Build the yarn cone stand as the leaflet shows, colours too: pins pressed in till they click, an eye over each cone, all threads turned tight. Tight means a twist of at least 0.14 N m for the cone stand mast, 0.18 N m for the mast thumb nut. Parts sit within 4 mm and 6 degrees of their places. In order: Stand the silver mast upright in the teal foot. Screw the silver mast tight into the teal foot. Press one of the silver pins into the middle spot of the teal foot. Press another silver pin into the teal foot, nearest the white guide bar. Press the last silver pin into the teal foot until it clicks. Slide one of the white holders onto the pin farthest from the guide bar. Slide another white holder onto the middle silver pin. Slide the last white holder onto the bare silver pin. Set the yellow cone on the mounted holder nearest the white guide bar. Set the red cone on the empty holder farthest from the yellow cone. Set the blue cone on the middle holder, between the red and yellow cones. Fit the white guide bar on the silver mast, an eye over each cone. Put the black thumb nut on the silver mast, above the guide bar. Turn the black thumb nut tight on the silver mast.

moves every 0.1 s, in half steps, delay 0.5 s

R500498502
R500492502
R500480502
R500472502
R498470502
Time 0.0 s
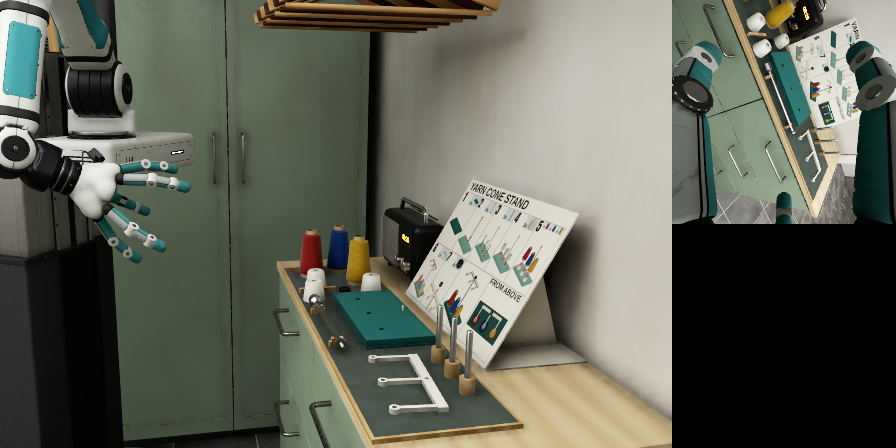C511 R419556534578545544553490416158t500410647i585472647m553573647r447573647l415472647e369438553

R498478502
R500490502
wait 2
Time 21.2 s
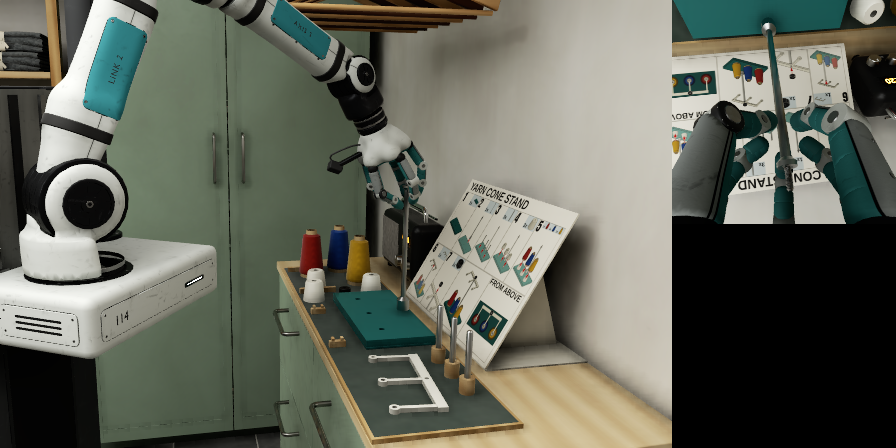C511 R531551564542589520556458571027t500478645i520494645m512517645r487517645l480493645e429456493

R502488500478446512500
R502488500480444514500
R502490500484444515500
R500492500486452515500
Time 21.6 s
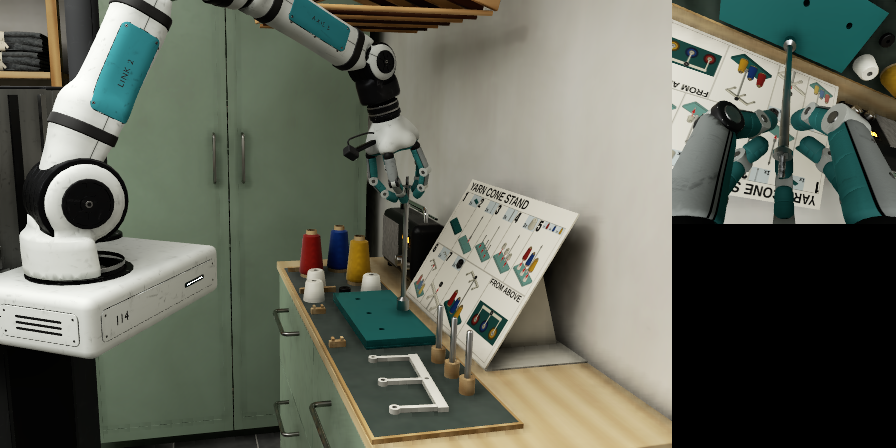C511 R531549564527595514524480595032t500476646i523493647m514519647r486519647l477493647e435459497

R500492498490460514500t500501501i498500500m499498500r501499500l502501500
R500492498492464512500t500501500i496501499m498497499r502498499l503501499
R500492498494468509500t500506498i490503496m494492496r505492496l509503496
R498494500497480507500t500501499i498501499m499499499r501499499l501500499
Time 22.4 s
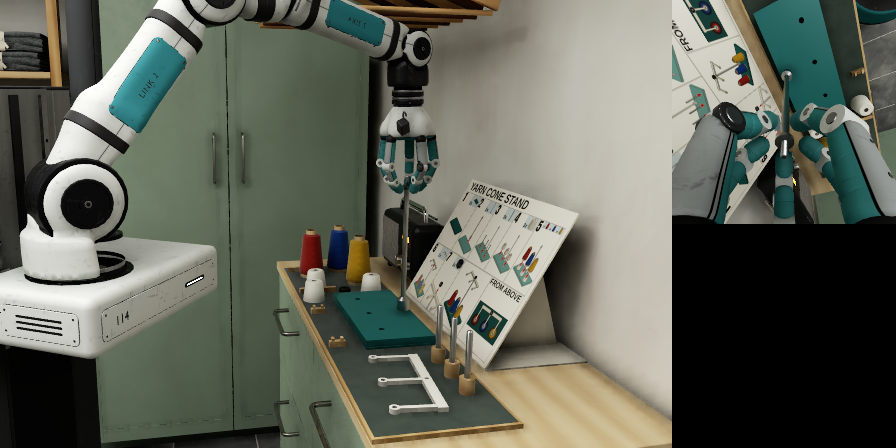C511 R531546564502600501454500589029t500477647i521493647m513518647r487518646l479493646e447467504

R498498498500502500500t500503501i497501501m498498501r501498501l502501501
R498500498500506500500t500504500m497496500r502497500l504501500
R498500498500506500500t500506500i495501500r503496500l505502500
R498498498500508500500t500505500i495502500m497495500r503496500l505502500
R498496498500518498500t500505500i495502500m497496500r503496500l505501500
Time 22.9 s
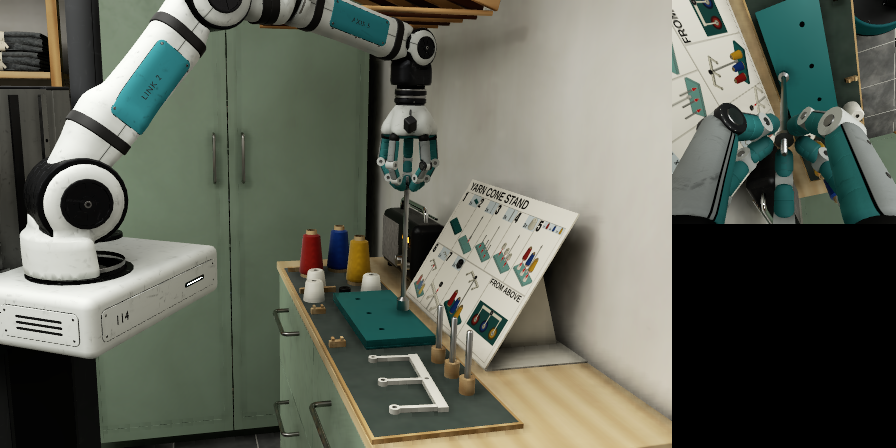C511 R531546564500600500449500586025t500479646i518494646m512516646r488516646l481494646e449468505

R498496498500534498500t500505500i499500500m500500499r503496500l503501500
R498498498500562500500t500503498i494502496m496495496r503496497l505501497
R498500498500588500500t500509494i486505491m491488491r507489492l513504491
R498498498500600500500t500513491i480507486m487483487r510484487l519505487
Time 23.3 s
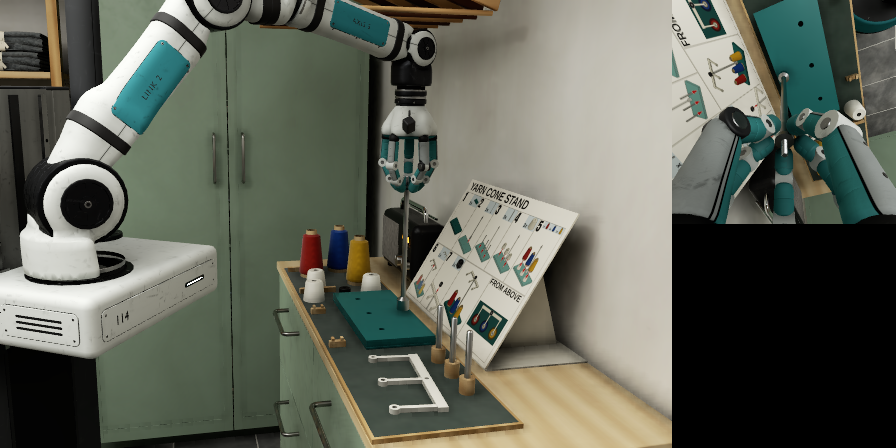C511 R531546564500600500452500588019t500482647i516495647m510514647r489515646l484495647e449468506

R496496499500602500500t500515491i478508486m486482486r511482487l521505487
R498496498500602500500
R498496498500602500500i479509486r511484488l520505487
R498496498500602500500m487483487
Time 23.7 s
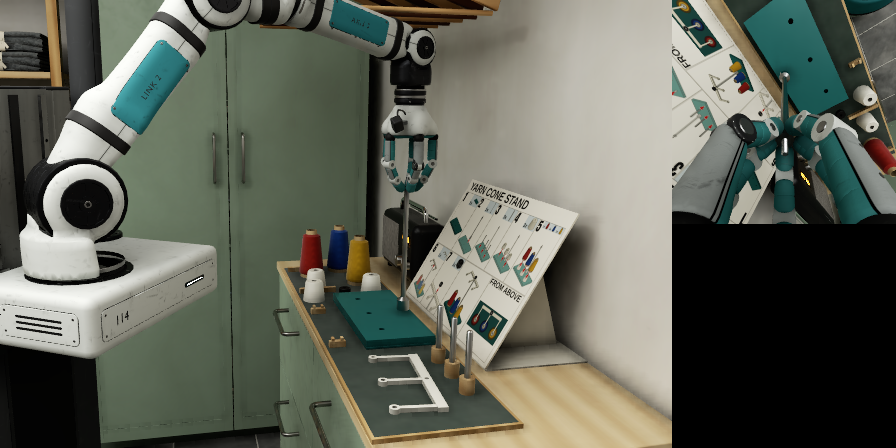C511 R531546564500600500478500598015t500486648i515495648m510513647r491513648l486496647e449468506

R498496498500602500500
R498496498500602498500
R498496498500604498500
R498496498502604500500
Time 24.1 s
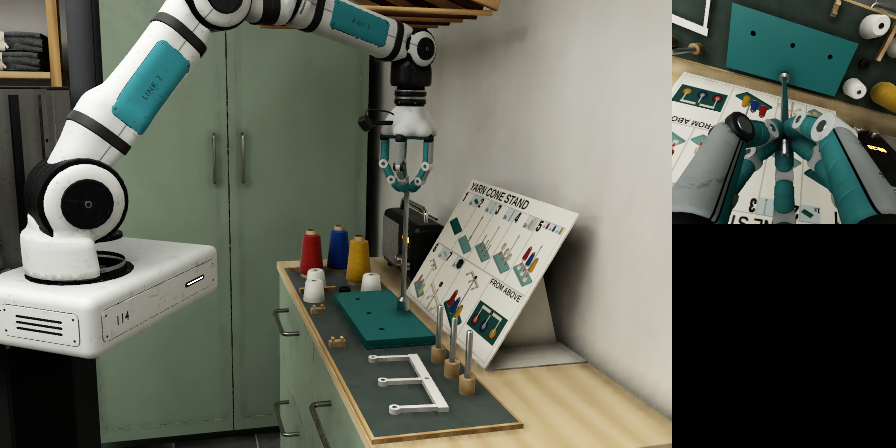C511 R531546564500600500552500585012t500486646i513495647m509512646r492512646l487496646e449468506

R498496498502602500500
R498496498500602500500
R498496498500602500500
R500496498500602500500i480510486
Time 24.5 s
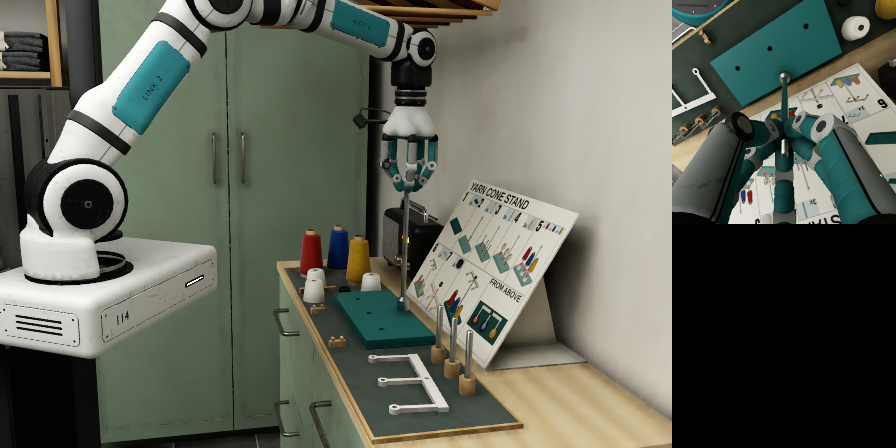C511 R531546564500600500597500524012t500486646i513495647m509512646r492512646l487496646e449468506

R500496498500602498500
R498496498500602498500
R497496496500602500500
R499496496500604500500
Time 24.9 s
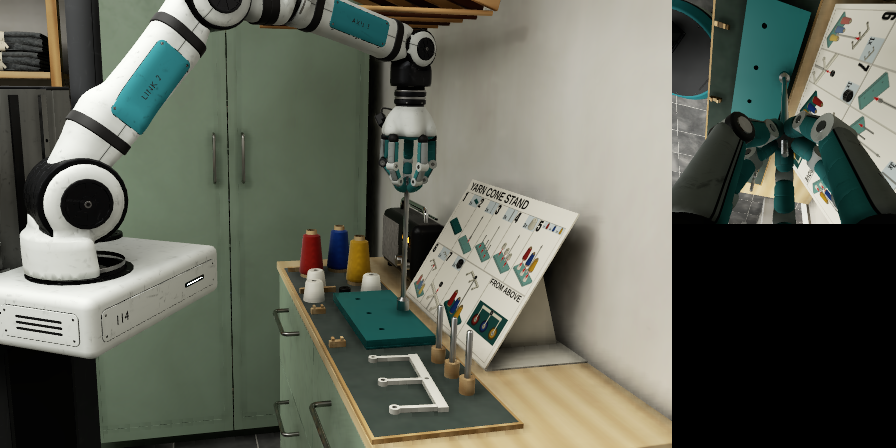C511 R531546564500600500586500449012t500486646i513495647m509512646r492512646l487496646e449468506

R499496496500604500500
R497496496500598500500
R497496496500572500500
R497496496500544500500t500511494i484508490m491486491r508487491l515504491
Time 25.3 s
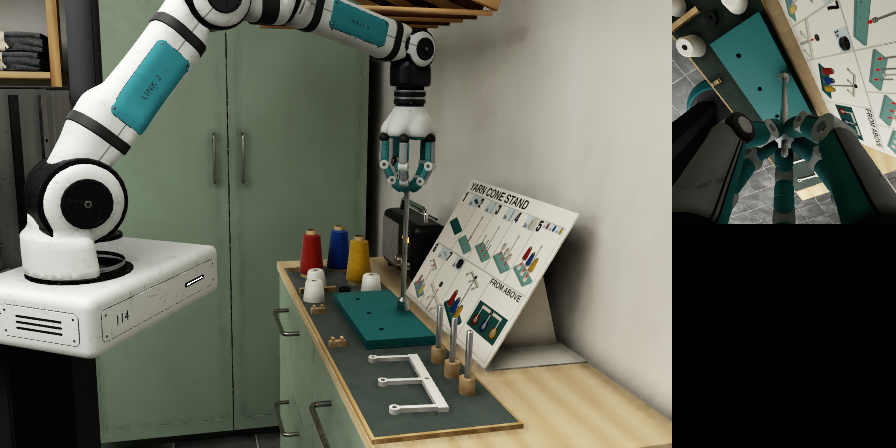C511 R531546565500600500525500403012t500487646i513495647m509512646r492512646l487496646e449468505

R497496496500524500500t500504498i494503497m497495497r503496497l505501497
R497496496500512500500t500499500i501500500m500501500r500501500l499500500
R497496496498506500500
Rm500501500r500500499
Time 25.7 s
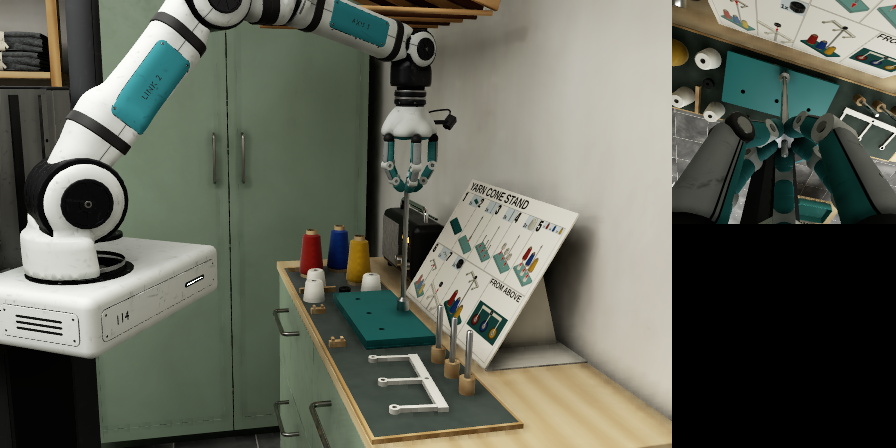C511 R531546565500600500451500413012t500486646i513495647m508512646r492512646l487496646e449468505

R498498498500488500500t500500499i501500499m501501499r500500499l500500499
R498498498500468500500t500498499i503499499m502502499r499502499l498499499
R498498498500436500500t500494499i506498499m503504500r497505500l495498499
R496498499500408500500t500494500r496505501l494498500
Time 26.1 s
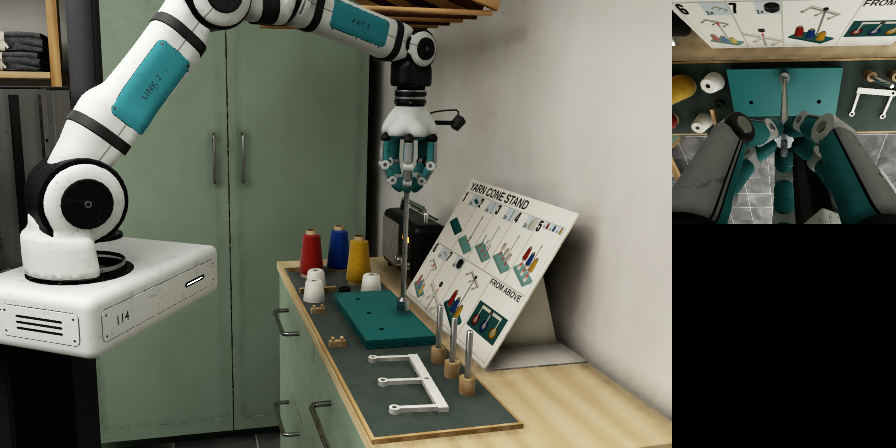C511 R531546564500600501432500427015t500485647i514495647m509513647r491513646l486496647e449468505

R496498499502396500500t500496501i504499501r498503501l496499500
R498496498502394500500
R498496498500394500500l500500501
R498498498500396500500l501500500
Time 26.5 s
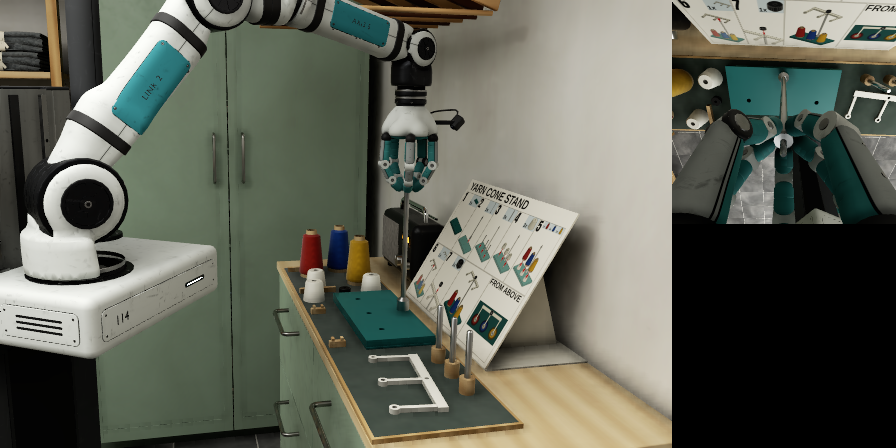C511 R532546564500600500440500420018t500483646i515494646m510514646r490514646l484495647e449468506

R498500498500396500500
R498498498500394500500
R496498499500394500500
R496498499500396500500
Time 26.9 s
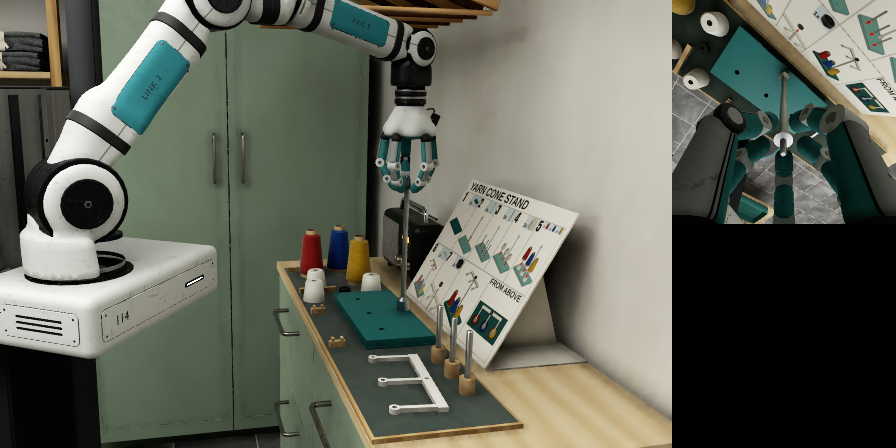C511 R531546564500600500510500401028t500478647i521493647m512517646r487518646l479493646e449468505

R498496498500396500500
R498496498500394500500
R498498498500394500500
R498498498500396500500
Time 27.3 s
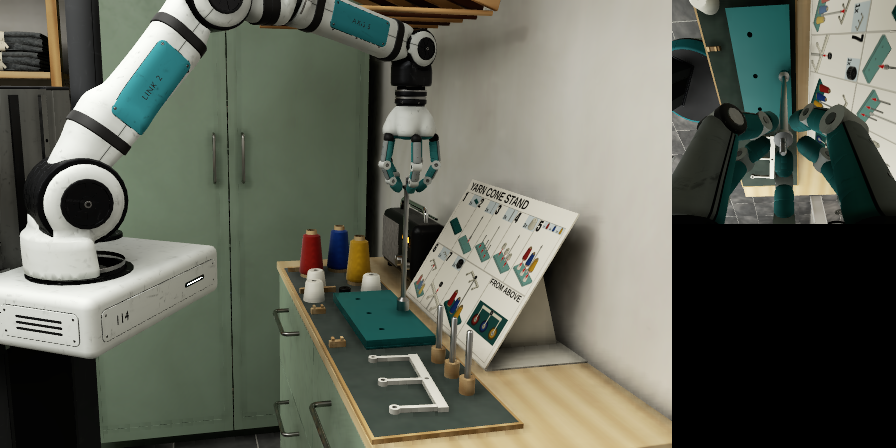C511 R532546564500600500578500438028t500478647i521493647m512517646r487518647l480493646e449468506

R498498498500396500500
R498498498500394500500
R496498499500394500500
R496498499500396500500
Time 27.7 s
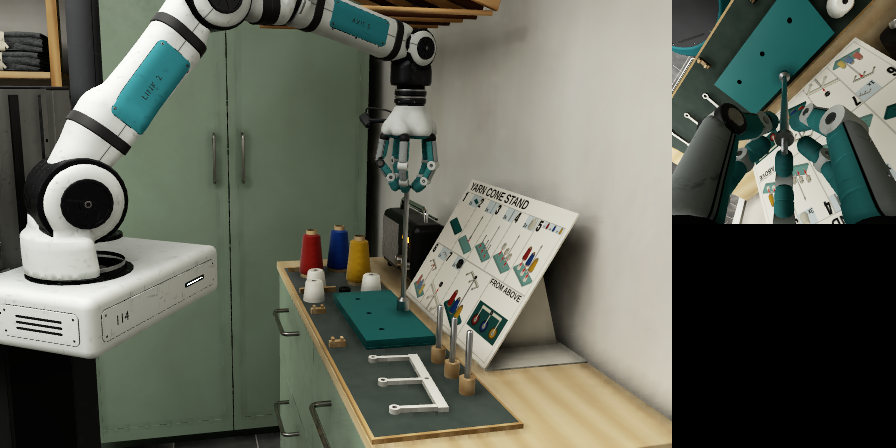C511 R531546564500600500599500513028t500478647i521493647m512517646r487518647l480493646e449468506

R498498498500396500500
R498498498500394500500
R498498498500394500500
R496496499500396500500
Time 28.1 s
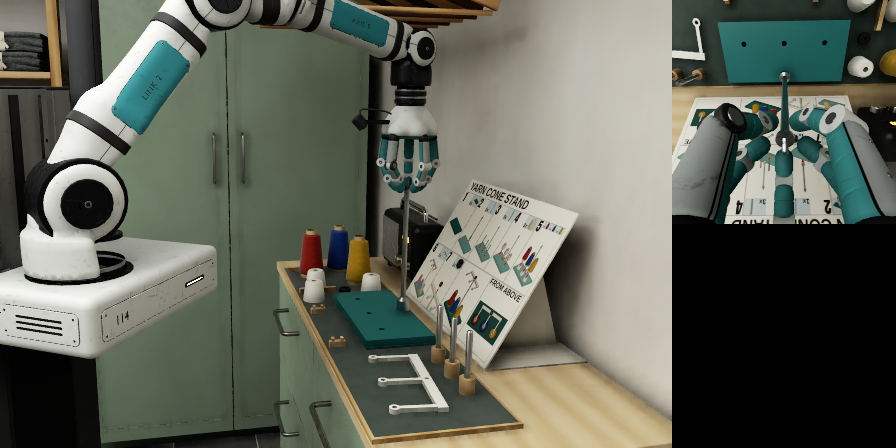C511 R532546564500600500559500580028t500478647i521493647m512517646r487518647l480493646e449468506

R496498499500396500500
R498498498500394500500
R498498498500394500500
R498496498500396500500
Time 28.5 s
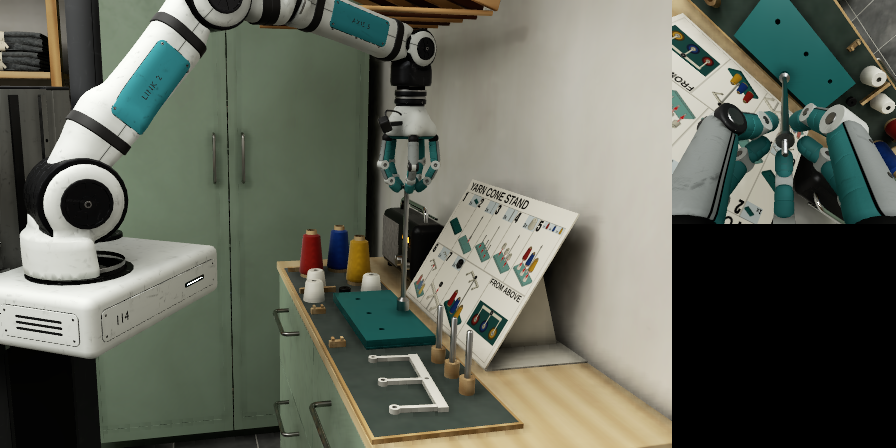C511 R531546564500600500484500599028t500478647i521493647m512517646r487518647l480493646e449468506

R498496498502396500500
R498498498502400500500
R498498498500424500500
R496498499500452500500
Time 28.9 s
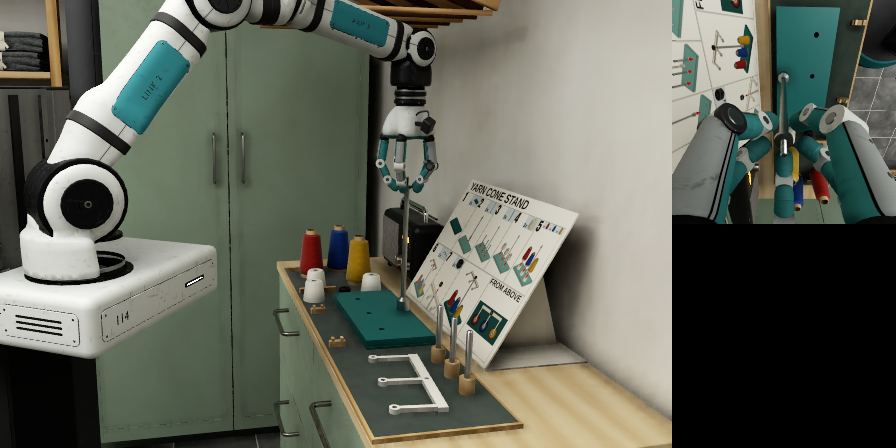C511 R531546564500600500418500557028t500478647i521493647m512517646r487518647l480493646e449468506

R496498499500476498500
hold
hold
R498498498
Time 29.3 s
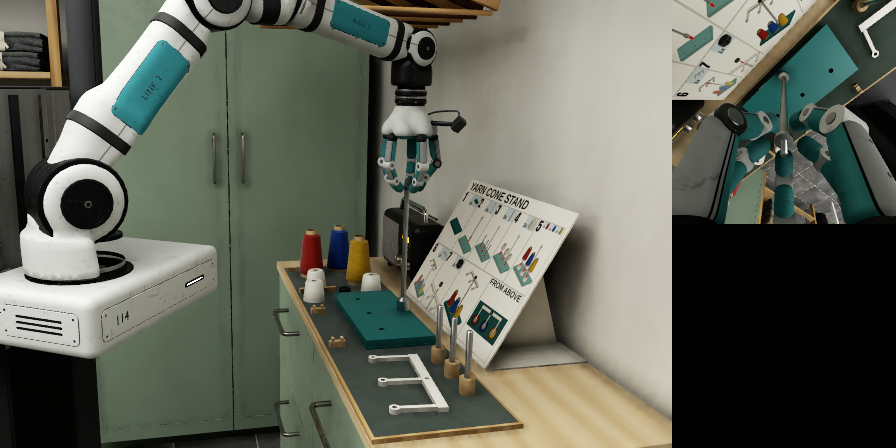C511 R532546564500600500402500482028t500478647i521493647m512517646r487518647l480493646e449468505

Rt500502500i498501500m499499500r501499500l501500500
R498498498500502500500t500506500i495502500m497496500r503496500l504501500
R498498498500504500500i495502500
R496498499500506500500t500506500i494502500m497496500r503496500l504502500
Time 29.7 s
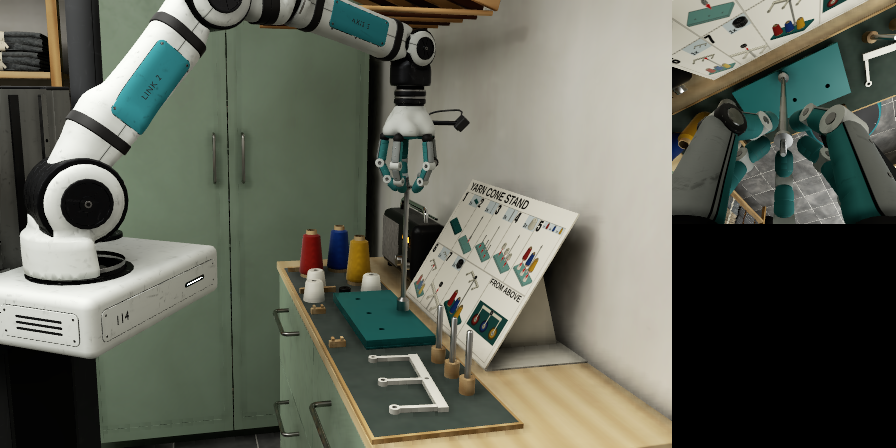C511 R531546564500600500408500460028t500478647i521493647m512517646r487518647l480493646e449468506

R496498499500508500500t500506500i494502500m497496500r503496500l505502500
R498498498502518500500t500504500i494502500m497496500r503496500
R498498498500534500500t500500499i496501499m497495500r502497500l505502500
R496498499500562500500t500507496i491503495m495493495r505493495l507502496
R496500499500590500500t500513492i485506489m491487490r509486490l515504490
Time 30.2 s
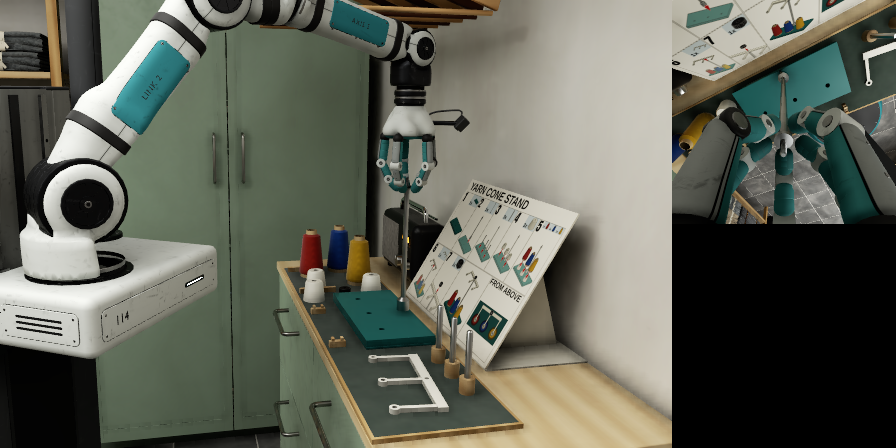C511 R531546564500600500408500462020t500483647i518494647m510515647r489515647l482494647e449468506

R498498498500602500500t500518490i479509484m486483485r512481485l521505485
R498498498500604500500i480508485m487484486r511482486
R498496498500604500500t500516491i480508487l520505487
R498496498500604500500
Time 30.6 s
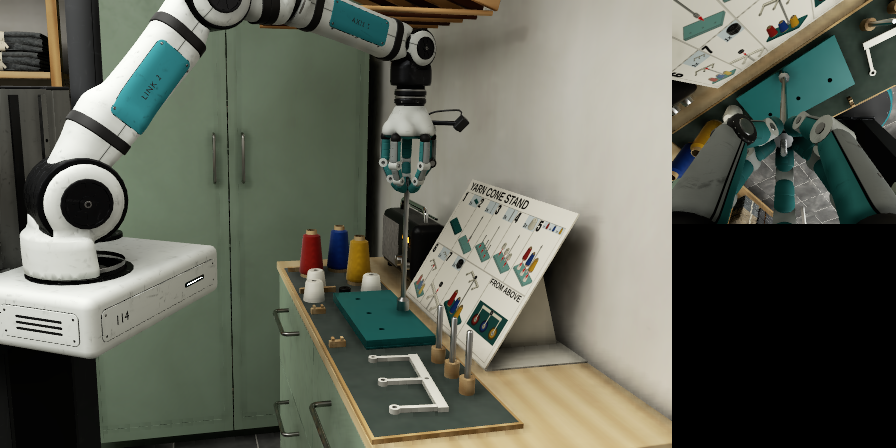C511 R531546564500600500403500476015t500485648i514495648m509512648r491513648l484496648e449468506

R498496500500604500500i481508487m487484487
R498496498500604498500
R498496498500604498500
R498496498500604500500m486485487r509481487
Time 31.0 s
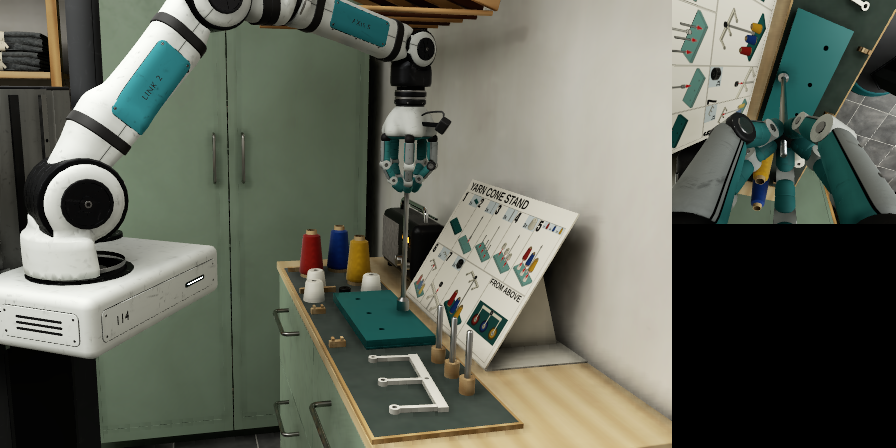C511 R531546564500600500412500547012t500487647i512495646m509511646r493512646l486496646e449468506

R498496498502604500500
R498496498502604500500
R498496498500604500500
R498496498500604500500
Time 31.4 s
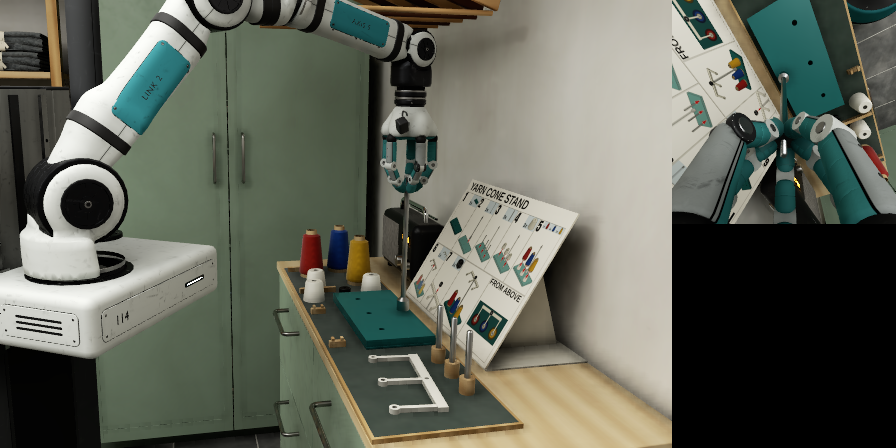C511 R531546564500600500471500596012t500487647i512495647m509511646r493513646l486496646e449468506

R498496498500604500500
R498496498500604500500
R498496498500604500500
R497496496500604500500
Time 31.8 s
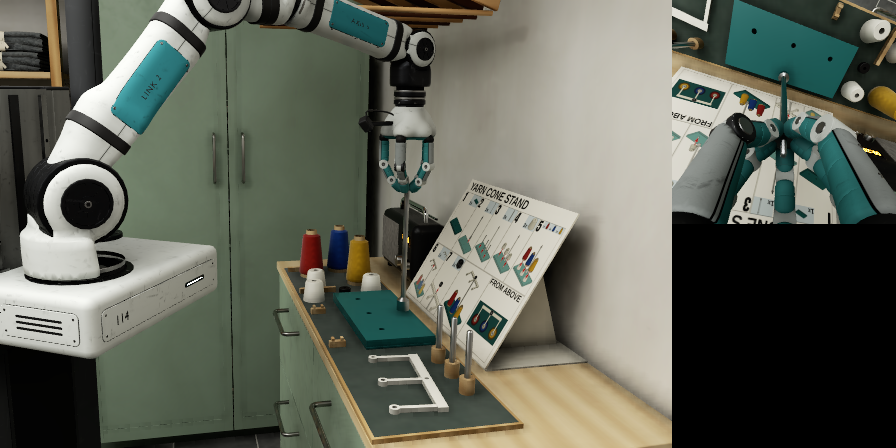C511 R531546564500600500548500588012t500487647i512496647m508511646r492512646l486496646e449468505

R497496496500604500500
R497496496500604498500t500515491l520504487
R497496496500604498500
R497496496500604500500
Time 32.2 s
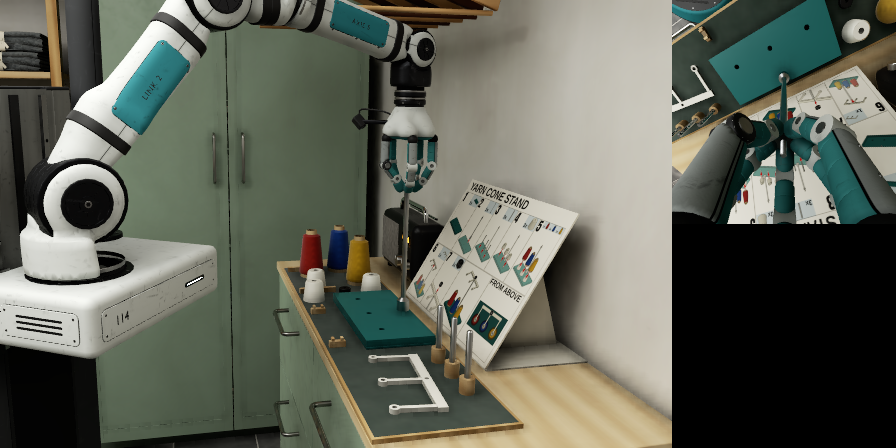C511 R531546565500600500596500527012t500486647i512496647m508511646r492512646l486496646e449468506

R497496496500604500500
R496496499500604500500
R496496499500604500500
R495496497500604500500i481509487m486485487r509480487
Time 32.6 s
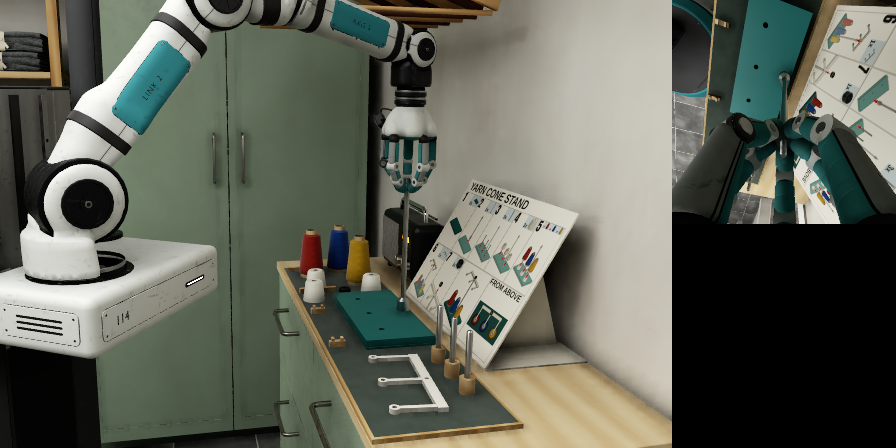C511 R531546565500600500587500451012t500486647i512496647m508511646r492512646l486496646e449468506

R495496497500604500500
R496496499500598500500
R496496499500574500500
R496496499500546500500t500512494i485506491m490488491r508485491l515504491
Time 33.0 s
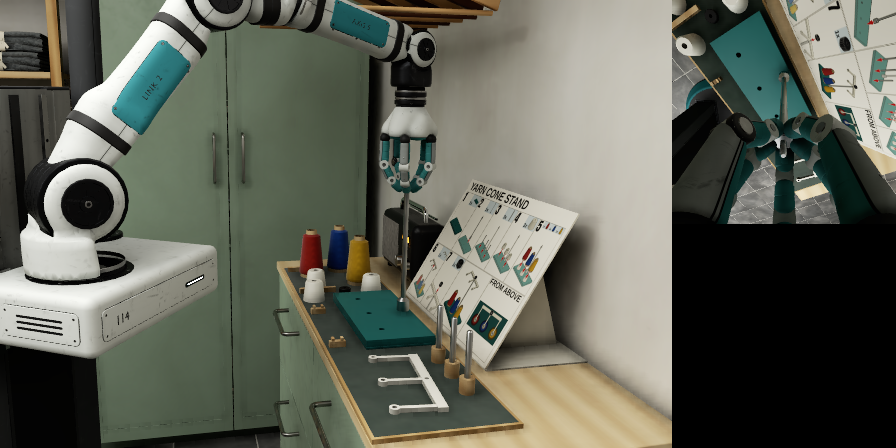C511 R531546565500600500526500404012t500486647i512496646m508511646r492512646l486495646e449468506

R496496499500524500500t500504498i495502497m497496497r503495497l505502497
R496496499500512500500t500499500i500499500m501500500r501500500l500501500
R496496499500506500500i501500500r500501500l499500500
Rt500499500m500501500
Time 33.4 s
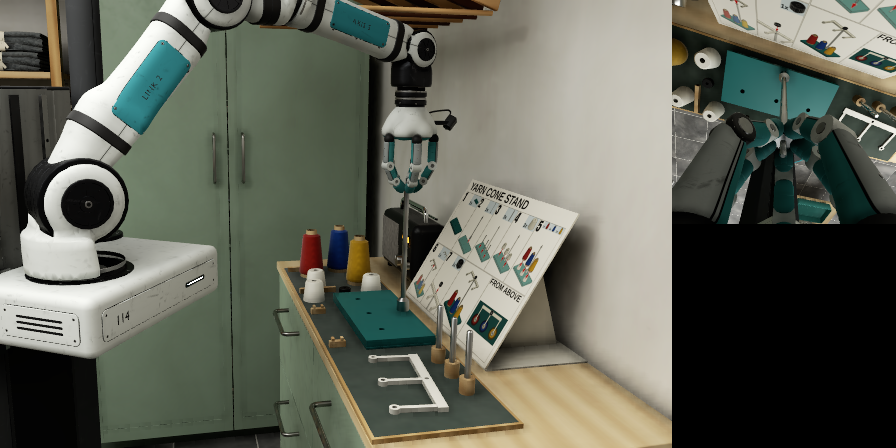C511 R532546564500600500451500413012t500486647i512496646m507511646r491512646l486495646e449468505

R498498498500488500500t500500499i501500499r499500499l500499499
R498498498500468500500t500498499i502500499m501503499r498502499l498499499
R496498499500436498500t500494499i507498499m504505499r496505499l494498499
R496498499500408498500t500493499i506498500l494499500
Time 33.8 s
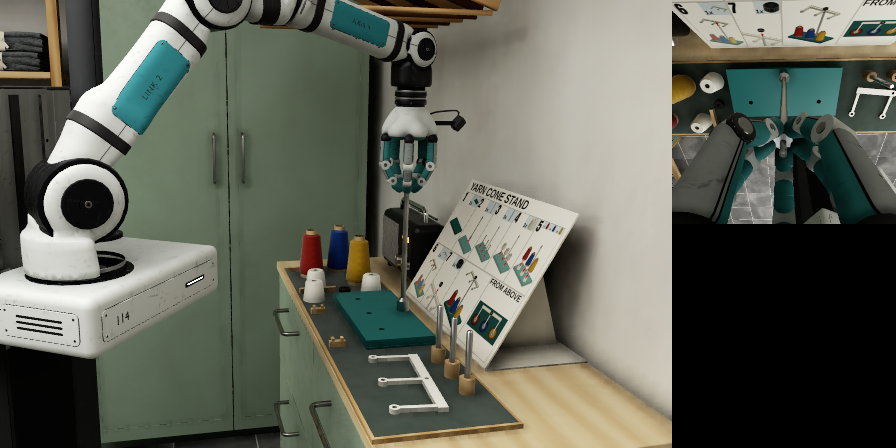C511 R531546564500600500432500427014t500485647i513496647m508512647r491513647l485495647e449468505

R498498498500396500500t500496500i504498500r498503500l496499501
R498498498500396500500m501501501l500500501
R498498498500396500500r500500501
R498496498500394500500t500501500
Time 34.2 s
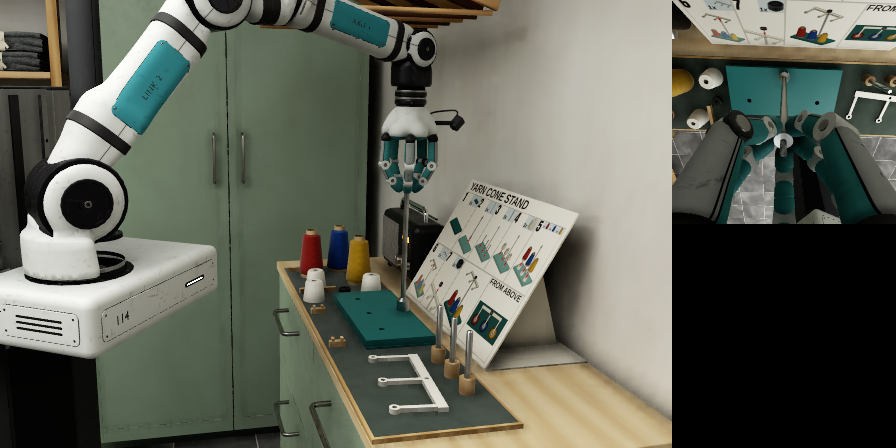C511 R531546564500600500440500420017t500483647i515495647m509514647r490514646l484494646e449468506

R498498498500394500500
R498498498500394500500
R498498498500396500500
R498498498500396500500
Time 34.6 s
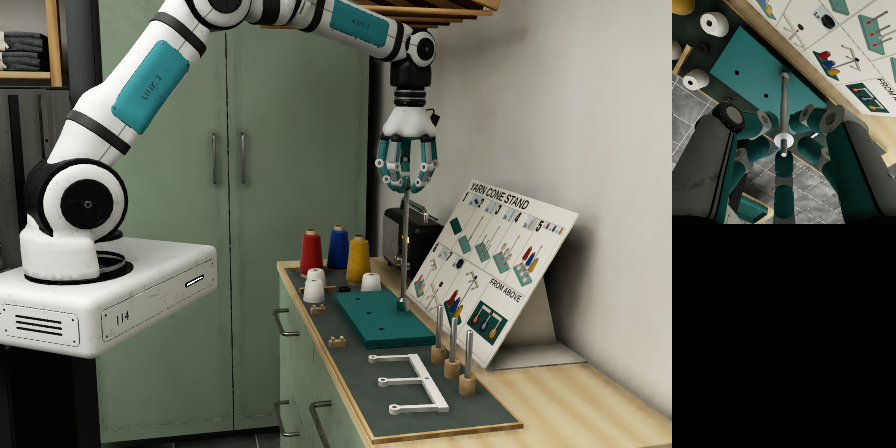C511 R531546564500600500510500400028t500478646i520493646m513518646r487518646l479493647e449468506

R498498498500394500500
R496498499500394500500
R496496499500396500500
R498496498500396500500
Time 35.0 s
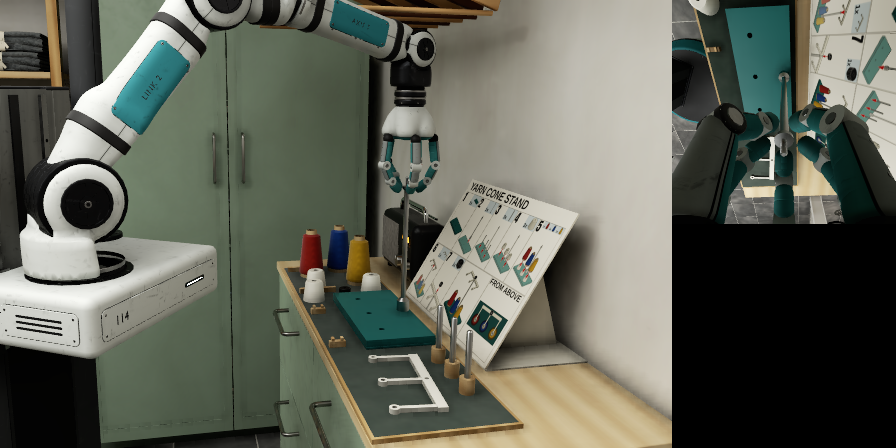C511 R531546564500600500579500438028t500479646i520493646m513518647r487518647l480493647e449468506

R498498498500394500500
R498498498500394500500
R498498498500396500500
R498498498500396500500
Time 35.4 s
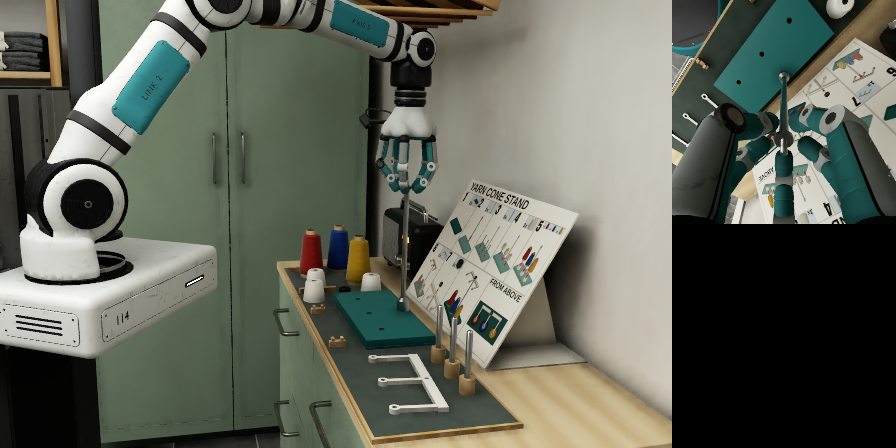C511 R531546564500600500599500513027t500479646i520493646m513518647r487518647l480493647e449468506

R496498499500394500500
R496498499500394500500
R498498498500394500500
R498498498500396500500
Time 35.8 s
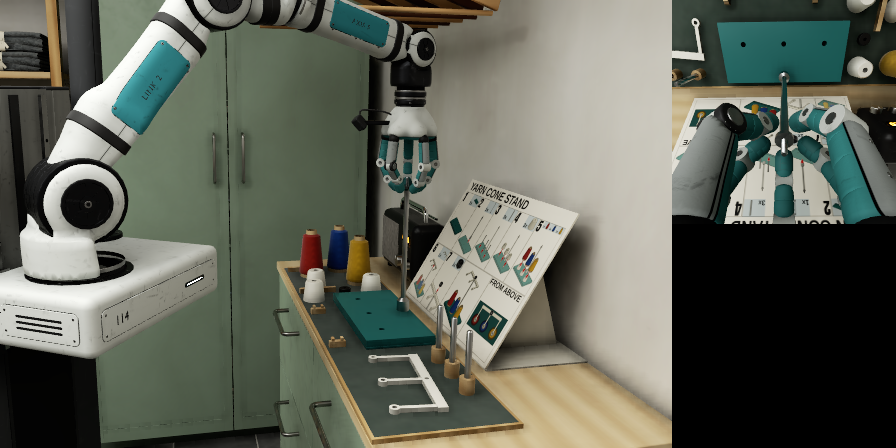C511 R531546564500600500559500580027t500479646i520493646m513518647r487518647l480493647e449468506

R498496498500396500500
R498496498502394500500
R498498498502394500500
R496498499500396498500
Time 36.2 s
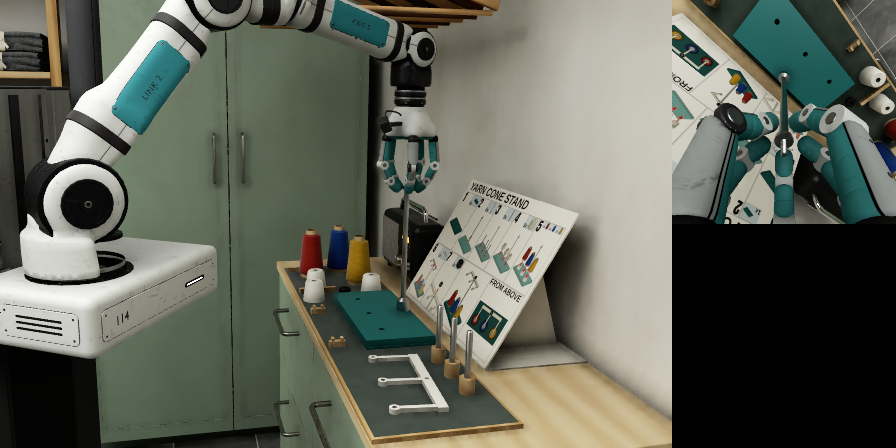C511 R531546564500600500484500599027t500479646i520493646m513518647r487518647l480493647e449468506

R496498499500396498500
R498498498500400500500
R498498498500424500500
R498498498500452500500
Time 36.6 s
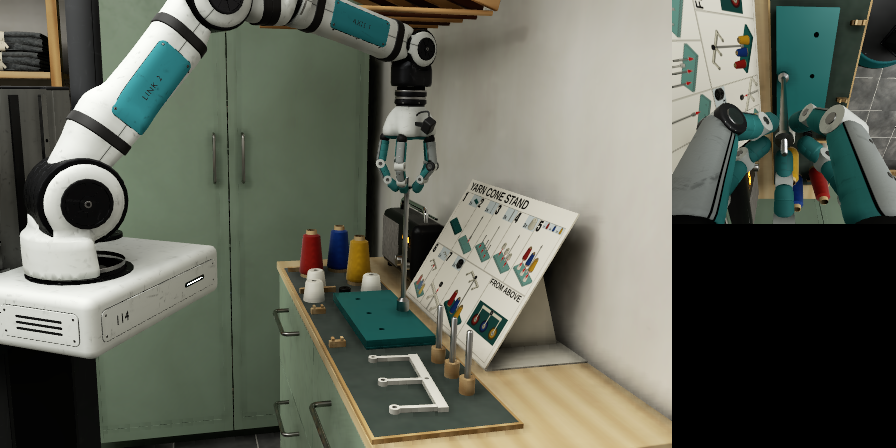C511 R531546564500600500418500557027t500479646i520493646m513518647r487518647l480493647e449469506

R498496498500476500500
hold
hold
R496498499502504500500t500501500i499501500m499498500r501498500l502501500
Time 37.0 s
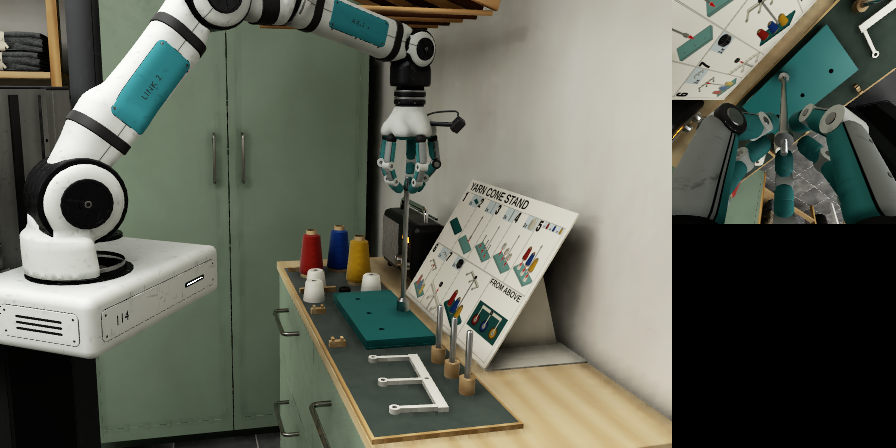C511 R531546564500600500402500482027t500479646i520493646m513518647r487518647l480493647e449468506

R496498499502506500500t500504500i496502500m497496500r503495500l505502500
R497498496500506500500t500504500m497496500
R498498498500508500500t500504501i496501501m497495500r504495500l505502500
R498498498500518500500t500504500i495501500m497495499r504495499l505502499
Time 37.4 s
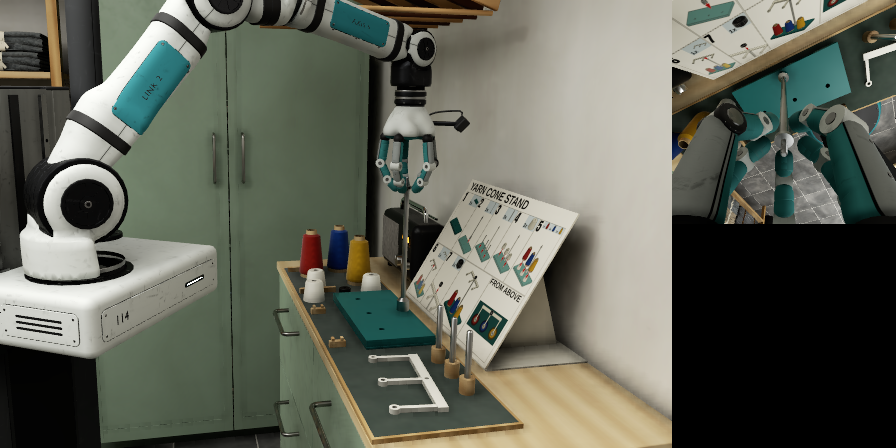C511 R531546564500600500408500460027t500479646i520493646m513518647r487518647l480493647e449469506

R498498498500532500500t500505500i495501500m497495500r504495500l505502500
R498498498500562500500t500506499i494502499m499499499r501499499l501500499
R498498498500590500500t500503498i495502497m496496497r503495497l505501497
R498500498500602500500t500509495i488505492m490489492r508487491l514503492
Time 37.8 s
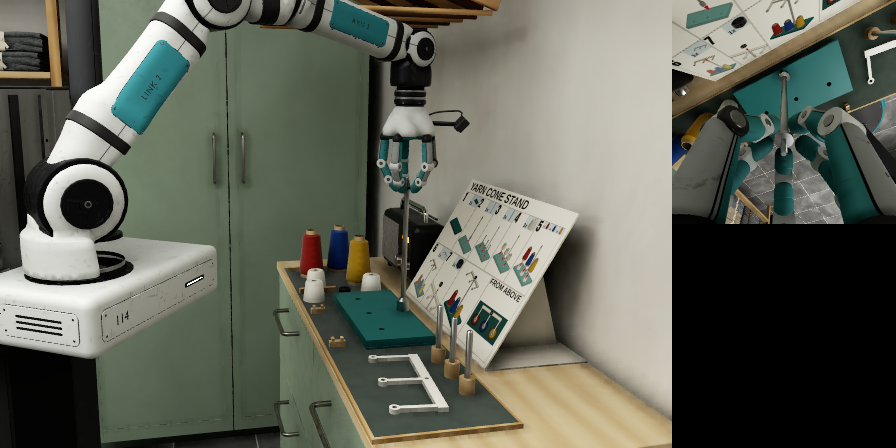C511 R531546564500600500407500463021t500482646i518494646m511515647r489515647l483494647e449468505

R498498498500604500500t500513491i481507487m486483486r512481486l521505487
R496498499500604500500t500515491i480507486m486482485r513480485l522506486
R498498498500604500500
R498496498498604500500i480508487m486483486l520506487
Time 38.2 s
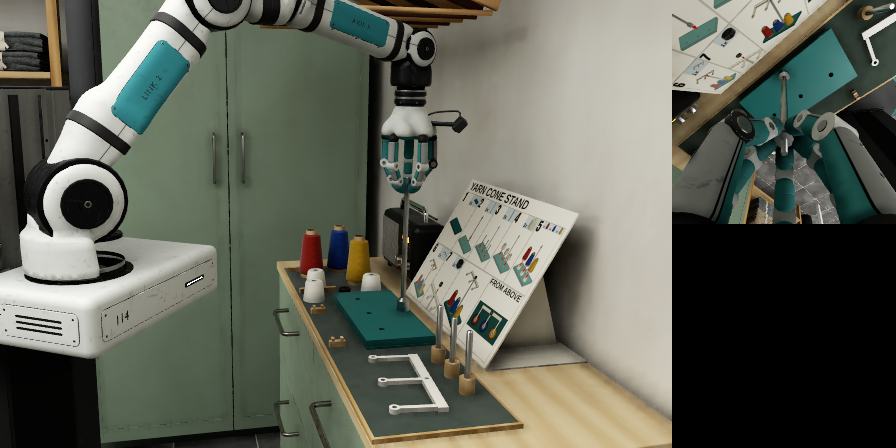C511 R531546564500600500400500490015t500485648i515495648m510512648r492513648l485496648e449468506

R498496498498604500500
R498496498500604500500i481508487r512481486l520505487
R497496496500604500500
R497496496500604500500
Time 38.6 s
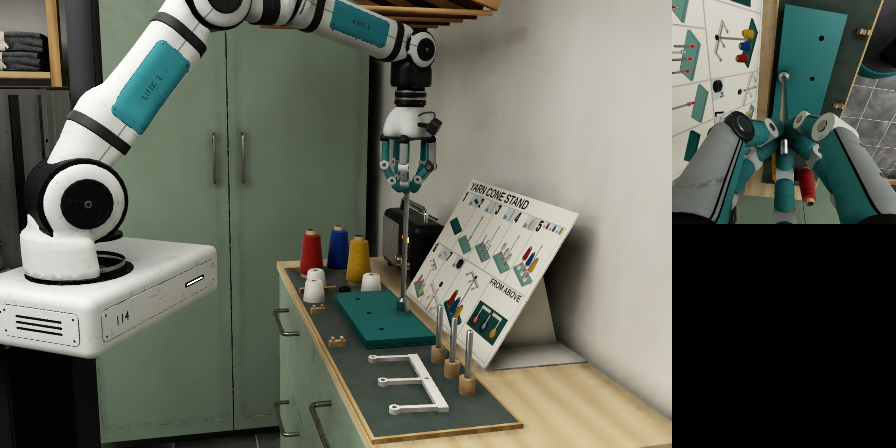C511 R531547564500600500423500563012t500486646i514495646m509511646r492511647l487496646e449468505

R496496499500604498500
R496496499500604498500
R498496498500604500500
R498496498500604500500
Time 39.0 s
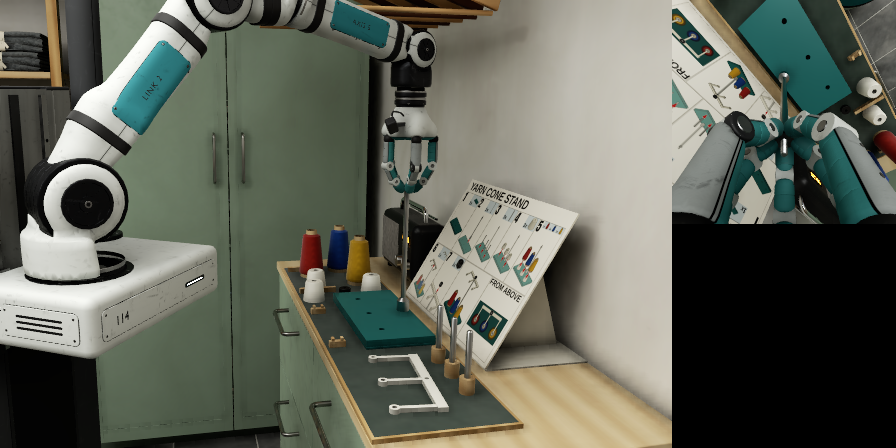C511 R531547564500600500491500600012t500486646i514495646m509511646r493511647l487496646e449469506

R498496498500604500500
R496496499502604500500
R498496498502604500500
R498496498500604500500
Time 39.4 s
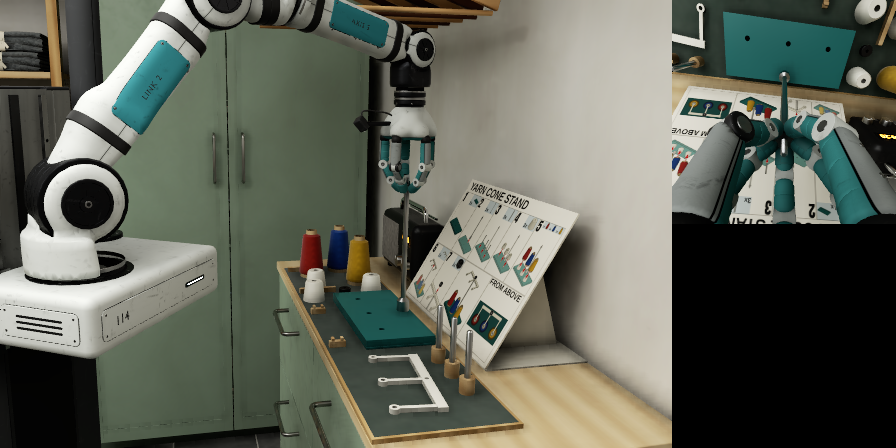C511 R531547564500600500564500577012t500486646i514495646m509511646r492511647l487496646e449468506

R496496499500604500500
R496496499500604500500
R498496498500604500500
R498496498500604500500
